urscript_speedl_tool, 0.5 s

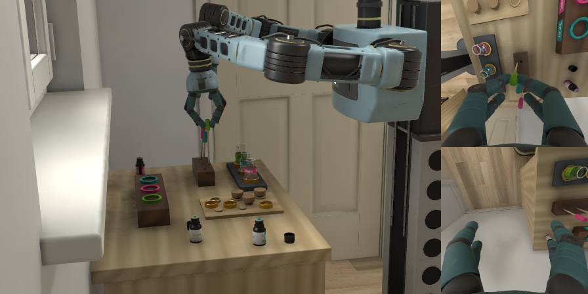R -59 320 1818, -17 99 -1, 7 0 -100, 112, tips 19 -66 131, 19 66 131, -19 66 131, -19 -66 131. L -46 357 1568, 8 100 1, -100 8 -2, 6, tips 19 10 131, 19 -12 132, -19 -24 131, -19 24 131. Base. Camera 522, -1 26 96, 100 3 0

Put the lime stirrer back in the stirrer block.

speedl(in_tool([0.000, 0.000, 0.000, 0.00, 0.00, 0.00]), a=5) # right
rq_move(0) # right
set_thumb([0.000, 0.000, 0.000]) # right
set_index([0.000, 0.000, 0.000]) # right
set_middle([0.000, 0.000, 0.000]) # right
set_ring([0.000, 0.000, 0.000]) # right
speedl(in_tool([0.000, 0.013, 0.005, 0.00, 0.04, 0.00]), a=5) # left
rq_move(255) # left
set_thumb([0.000, 0.000, 0.000]) # left
set_index([0.000, 0.000, 0.000]) # left
set_middle([0.000, 0.000, 0.000]) # left
set_ring([0.000, 0.000, 0.000]) # left
set_base([0.000, 0.000, 0.000])
